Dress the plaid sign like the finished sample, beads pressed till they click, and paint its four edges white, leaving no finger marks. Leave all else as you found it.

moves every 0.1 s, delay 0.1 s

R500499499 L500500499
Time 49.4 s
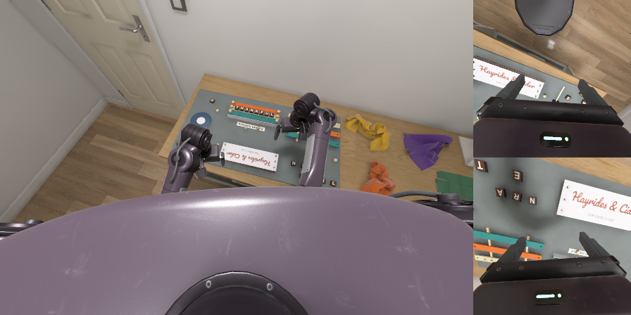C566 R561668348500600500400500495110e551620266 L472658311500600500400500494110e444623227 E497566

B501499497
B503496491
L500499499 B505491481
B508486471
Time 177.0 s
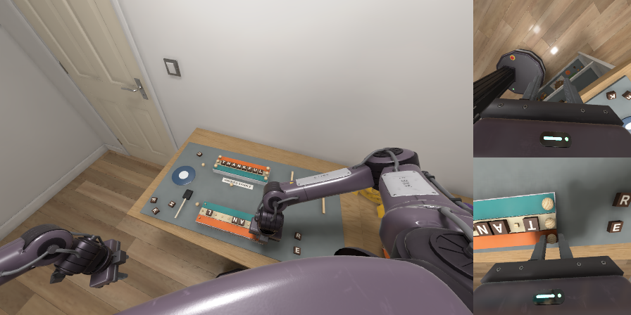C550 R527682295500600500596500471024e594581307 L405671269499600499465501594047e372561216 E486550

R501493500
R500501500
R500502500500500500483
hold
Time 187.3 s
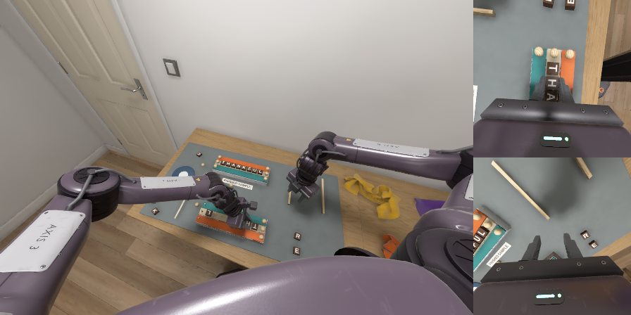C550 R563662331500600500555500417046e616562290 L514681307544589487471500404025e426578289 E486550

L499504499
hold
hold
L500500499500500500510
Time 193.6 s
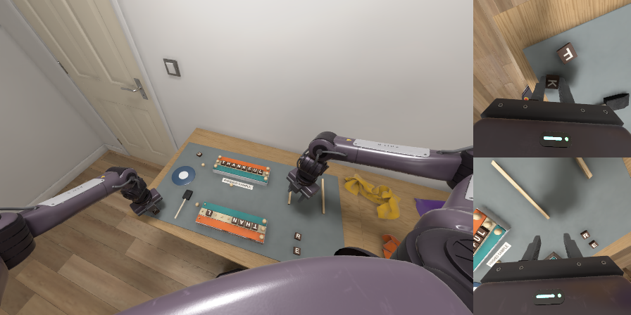C550 R563662331500600500555500417046e617562290 L406691326500600500568500573025e392580265 E486550

L522478496500520500500
L537483494500533500500
L549489492500543500500
L554493491500547500500
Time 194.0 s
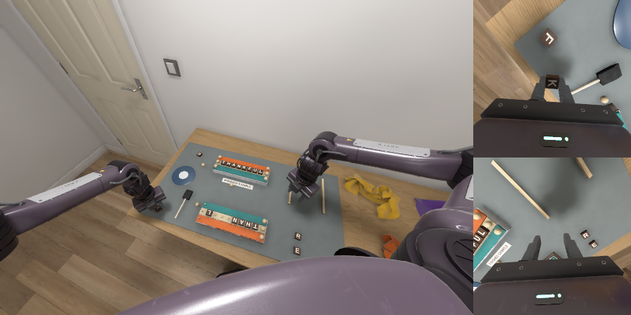C550 R563662331500600500555500417046e617562290 L416683325500600500587500549025e390575266 E486550

L554494491500548500500
L554493492500548500500
L553493491500547500500
L553493492500547500500e528492526
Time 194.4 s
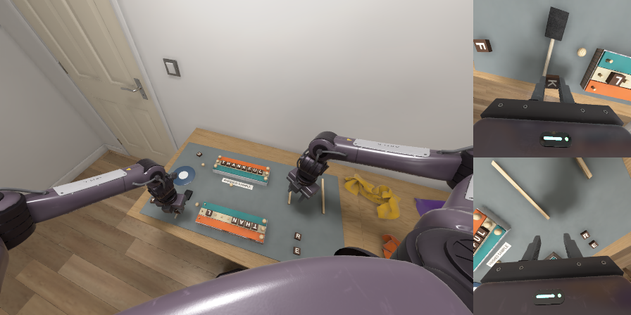C550 R563662331500600500555500417046e617562290 L439680321500600500598500478025e396573274 E486550

L553494491499548500500
L553494491500548499500
L553496491500548499500
L553496491500547500500
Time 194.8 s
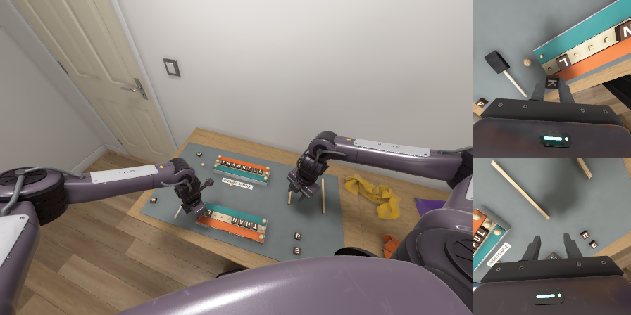C550 R563662331500600500555500417046e616562290 L463677318500600500558500418025e409570284 E486550

L552496492500546500500
L546499492500542500500
L539501494500536500500
L523504496500522499500
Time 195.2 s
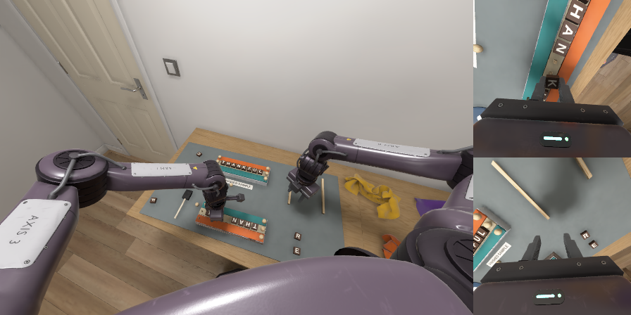C550 R563662331500600500555500417046e616562290 L485676315500600500491500400025e427567292 E486550

L507506497
L499504498500501499500
hold
hold
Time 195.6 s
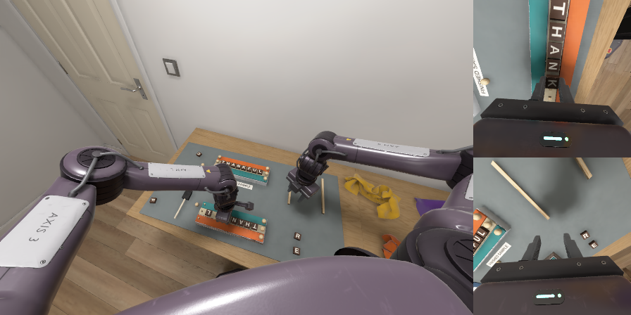C550 R562662331500600500555500417046e616562290 L491679314500600500472500404025e433568294 E486550

hold
hold
hold
R499499499
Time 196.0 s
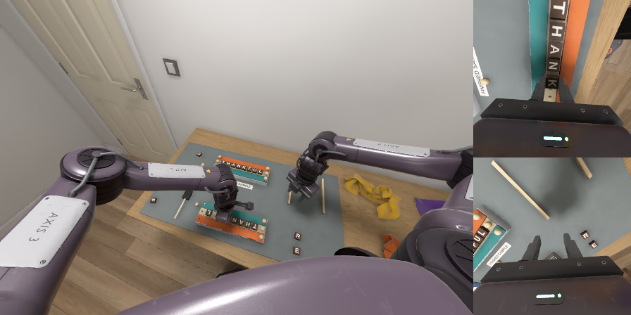C550 R563662331500600500555500417046e616562290 L492679314500600500472500404025e433568294 E486550

hold
hold
hold
L500500499
L500502499
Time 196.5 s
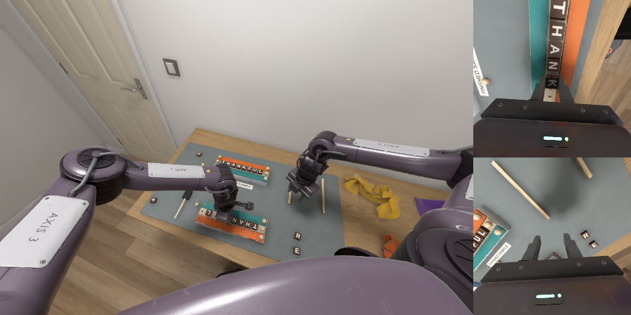C550 R563662331500600500555500417046e616562290 L492679314500600500472500404025e433568294 E486550

L499504499
L499505499
L499505499
L499505498
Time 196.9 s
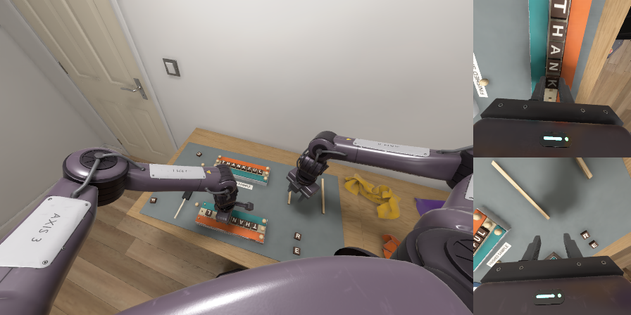C550 R563662331500600500555500417046e616562290 L492680314500600500472500404025e433569293 E486550

L499505498
L499505499
L499505499
hold
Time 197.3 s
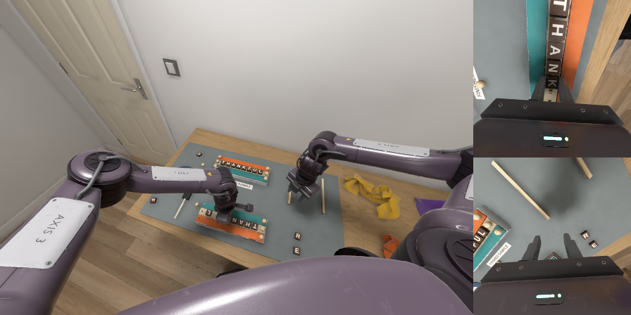C550 R563662331500600500555500417046e616562290 L491683314500600500472500404025e434570293 E486550

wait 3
L499500499
hold
hold
L499500499501500500510
L499500499501500500506
L499500499500500500500
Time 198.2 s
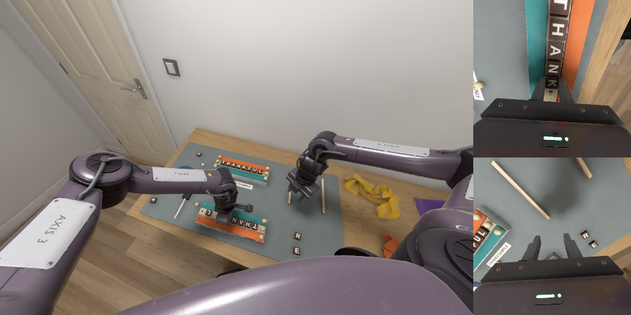C550 R563662331500600500555500417046e616562290 L491684314500600500472500404025e434571293 E486550

hold
hold
hold
hold
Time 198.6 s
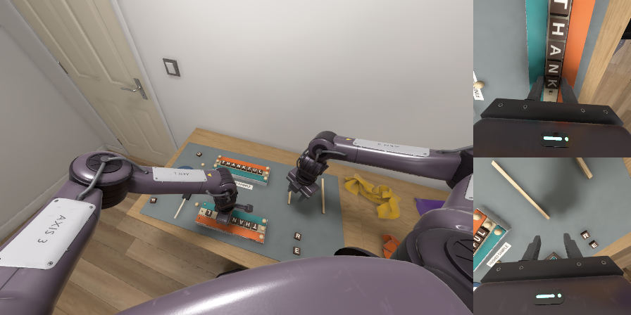C550 R563662331500600500555500417046e616562290 L491684314500600500472500404031e434571293 E486550

L499499498
hold
hold
hold
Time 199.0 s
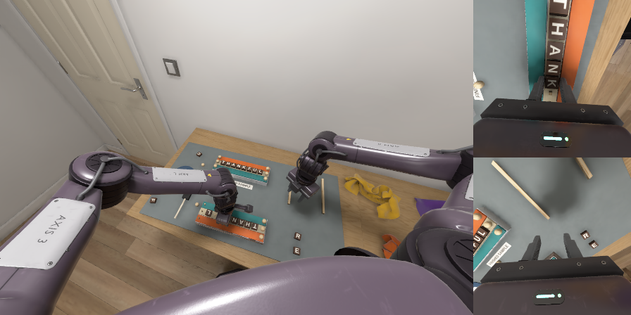C550 R563662331500600500555500417046e616562290 L491684314500600500472500404031e434571293 E486550

hold
L499489499
L498479499500499500500
L489475502501494500500
L477478505502488500507
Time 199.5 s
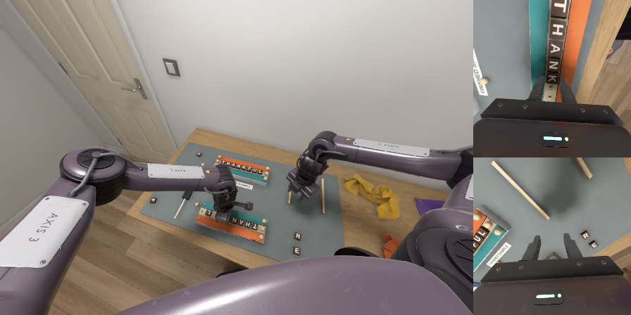C550 R563662331500600500555500417046e616562290 L491678314500600500474500404031e433568293 E486550

L461489510503479499500
L446501514504471499500
L440507515504468498500
L440507515505468497500
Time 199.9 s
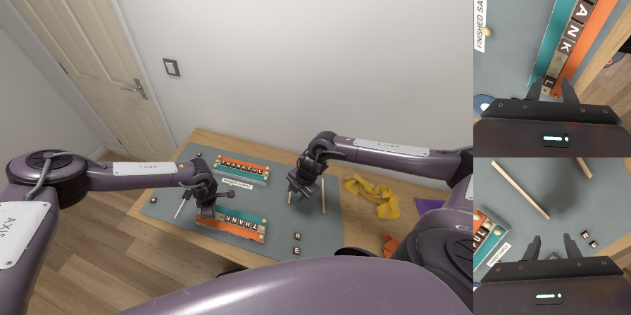C550 R563662331500600500555500417046e616562290 L472675320500600505509505401038e417565290 E486550

L441506515505468497500
L442506515504468497500
L441507516504468496500
L440507516505468495500
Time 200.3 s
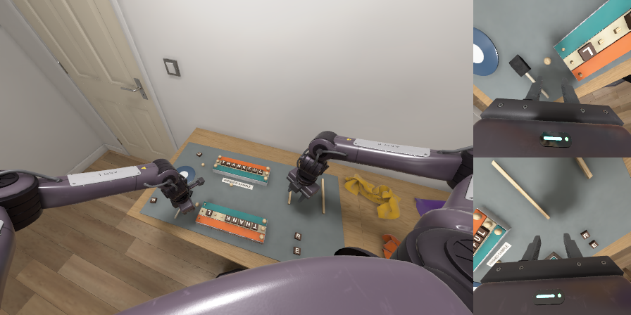C550 R563661331500600500555500417046e617562290 L446678327501599512556510418038e400567279 E486550

L440507515505468495500
L440506515505468494500
L441506516505468493500e487505483
L442506516504469493500
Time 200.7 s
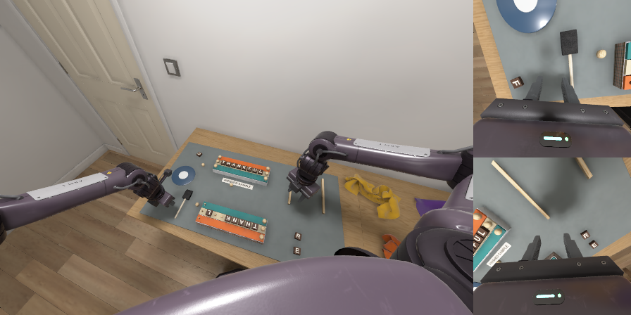C550 R563662331500600500555500417046e617562290 L420681334502598520589508455038e389569268 E486550

L449507514504473494500
L458507510504478495500
L476506506502487497500
L491505501
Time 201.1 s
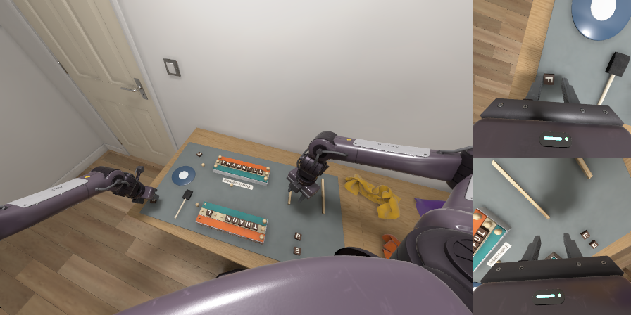C550 R563662331500600500555500417046e617562290 L399685340502597526600500492038e386572263 E486550

hold
L501500499501500500500
hold
L500499498500500500500
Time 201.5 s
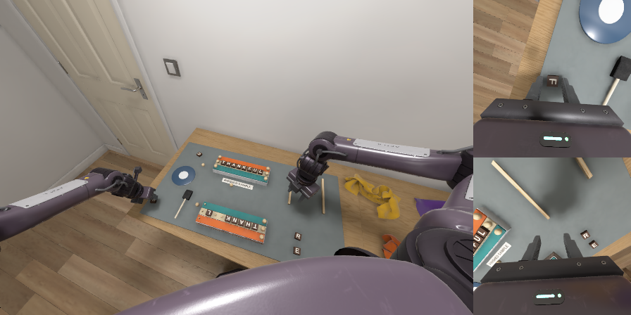C550 R563662331500600500555500417046e617562290 L398686341502596526600500493038e387574263 E486550

hold
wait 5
L501499499
hold
hold
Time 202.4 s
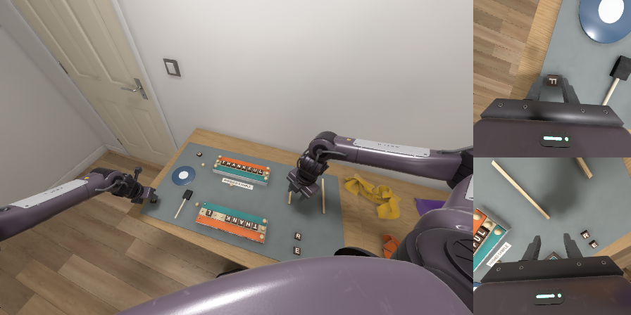C550 R563662331500600500555500417046e617562290 L399686341502597526600500493038e387574263 E486550

hold
L501507498
L502514498
L502515498
L501510499
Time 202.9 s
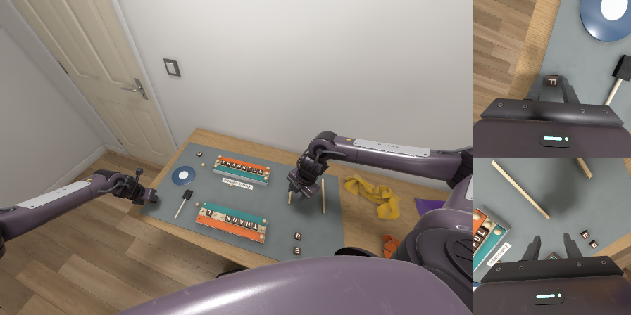C550 R563662331500600500555500417046e617562290 L399689340502597526600500493038e388575263 E486550

L500505498
hold
hold
L500499499500500500462
hold
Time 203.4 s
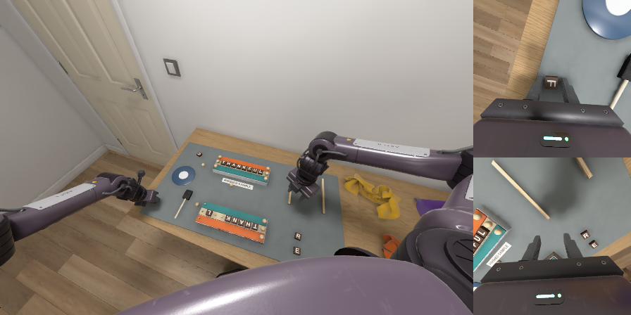C550 R563662331500600500555500417046e617562290 L399692340502597526600500493038e389577264 E486550

hold
hold
hold
hold
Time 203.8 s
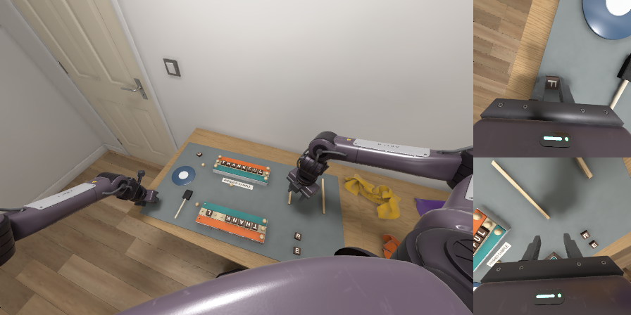C550 R563662331500600500555500417046e617562290 L399692340502597526600500493025e389577264 E486550

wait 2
L500491499
L502483498500501500500
L512478495499507501500
L525478491498514502500
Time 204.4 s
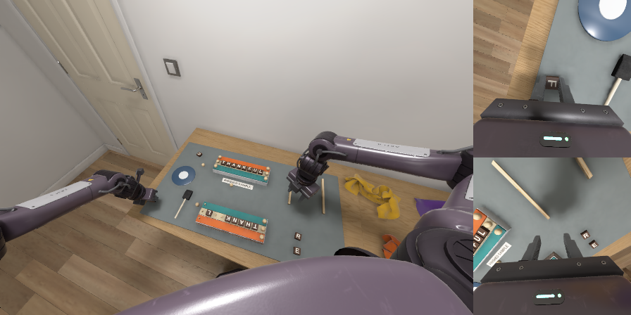C550 R563662331500600500555500417046e617562290 L400687340502597526600500491025e388575263 E486550

L542483487496524502500
L556489483495533503500
L563492482495537502500
L563493482496538501500
